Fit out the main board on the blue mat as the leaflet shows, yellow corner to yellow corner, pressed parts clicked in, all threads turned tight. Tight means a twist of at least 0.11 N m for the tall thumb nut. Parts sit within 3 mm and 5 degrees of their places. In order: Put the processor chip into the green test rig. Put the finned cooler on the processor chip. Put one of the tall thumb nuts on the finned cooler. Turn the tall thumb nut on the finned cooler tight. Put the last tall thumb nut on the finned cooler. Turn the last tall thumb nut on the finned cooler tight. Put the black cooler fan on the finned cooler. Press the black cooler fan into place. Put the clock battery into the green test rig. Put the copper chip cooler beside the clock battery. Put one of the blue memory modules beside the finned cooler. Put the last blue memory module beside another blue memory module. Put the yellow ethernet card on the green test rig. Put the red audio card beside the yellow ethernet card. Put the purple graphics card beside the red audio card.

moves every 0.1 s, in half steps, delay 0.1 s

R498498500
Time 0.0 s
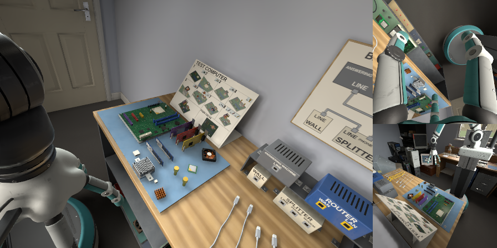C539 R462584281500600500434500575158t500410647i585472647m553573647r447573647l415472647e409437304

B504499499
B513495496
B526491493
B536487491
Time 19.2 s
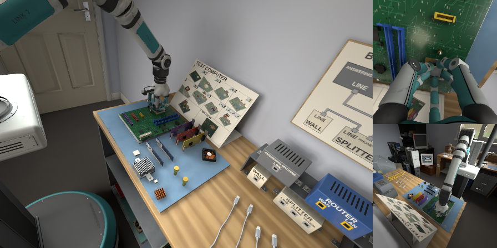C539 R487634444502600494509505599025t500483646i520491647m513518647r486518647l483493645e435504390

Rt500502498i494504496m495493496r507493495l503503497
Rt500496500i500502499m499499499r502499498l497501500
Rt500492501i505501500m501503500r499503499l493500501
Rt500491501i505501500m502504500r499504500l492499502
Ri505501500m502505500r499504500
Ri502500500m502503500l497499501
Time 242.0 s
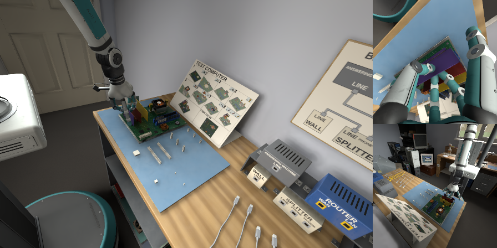C539 R453623416517598513577479561011t500487646i600468640m509511647r491511647l402468640e409475365

Ri509497492l490497492
Ri507498494l491497493
R499490496i505498496
R499480496
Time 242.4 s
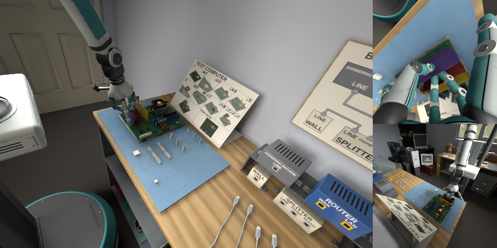C539 R453623416517598513577479561012t500486646i611464631m508512647r491511647l389464631e409474365

R500468498l499500499
R502464498
R502468498
R499476496l498499498
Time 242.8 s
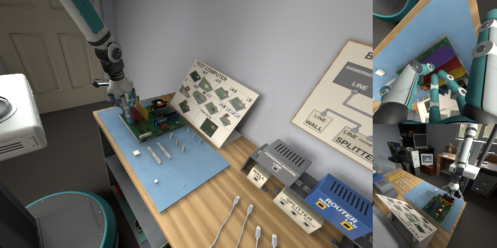C539 R453616416517598513577479561012t500486646i612463629m508512647r491511647l389464631e406472360

R500486498
R500494498
Rl499500499
hold
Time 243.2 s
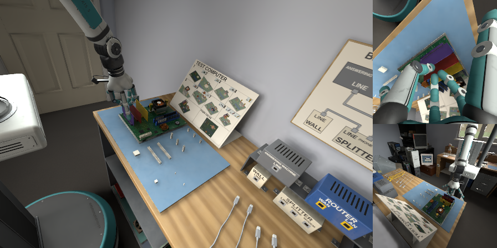C539 R453614416517598513577479561012t500486646i612463630m508512647r491511647l387463629e405471359

R501494496t500498501m501501500r499502500
R501480496t500494501m503504500r497505500
R506462491500502500500t500491501m505507500r495508500
R517440476498508502500t500489500m507509500r494509500
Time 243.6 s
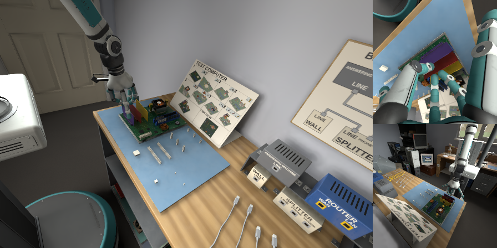C539 R453610415517598512577479560020t500481647i612463630m510514647r489514647l387464629e403470356

R534428458497514505500t500489500m508510500r493510500
R554430437495522507500t500489499m507510500r493510500
R570440418494528509500r495507500
R582454405494534511500t500496500
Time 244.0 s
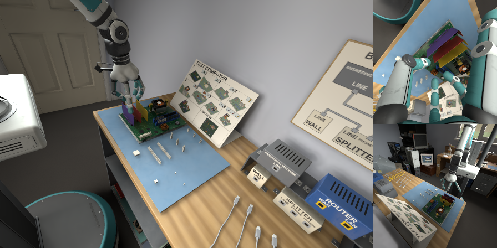C539 R464596403513599508586485549046t500468646i612463630m518525646r482525647l387464629e398468346

R585468400494536511500
R587480398494536511500
R587486400494534511500
R581492407494532511500
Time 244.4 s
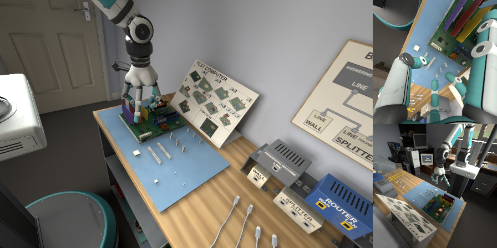C539 R482591382506600502597494525050t500467647i612463630m519527647r481527647l387464629e404468344

R567496420496528509500
R547500443497520507500
R529500463498512502500
R513500483498506500500
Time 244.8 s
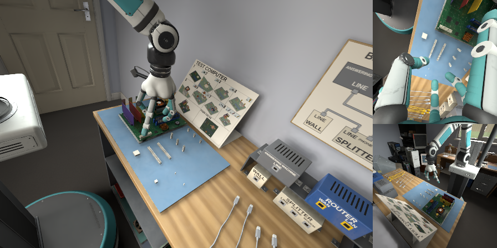C539 R493590370500600501599500510050t500467647i612463630m519527647r481527647l387464629e412470344

hold
hold
hold
hold
